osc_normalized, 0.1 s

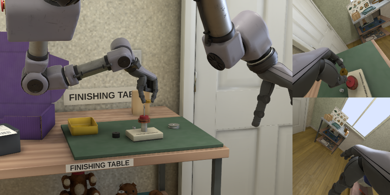R 486 -385 270, 0 0 -100, 100 0 0, 96, tips 15 -12 123, 26 105 124, 5 106 125, -16 106 122, -40 102 103. L 408 385 166, 3 0 -100, -93 -37 -3, 9, tips 14 -28 124, 22 -62 126, 5 -43 66, -12 -41 59, -27 -38 53. Base. Camera -78 -1260 524, 27 94 -20, 96 -28 0

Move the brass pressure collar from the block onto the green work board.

[0.000, 0.000, 0.000, 0.000, 0.000, 0.000, -1.00, 0.000, 0.000, 0.000, 0.000, 0.000, 0.000, 0.000, 0.000, 0.000, 0.000, 0.000, 0.000, 0.000, 0.000, 0.000, 0.061, -0.053, -0.096, 0.000, 0.005, 0.030, 1.00, 0.000, 0.000, 0.000, 0.000, 0.000, 0.000, 0.000, 0.000, 0.000, -0.001, -0.006, -0.004, -0.001, -0.005, -0.006, 0.000, 0.000, 0.000]
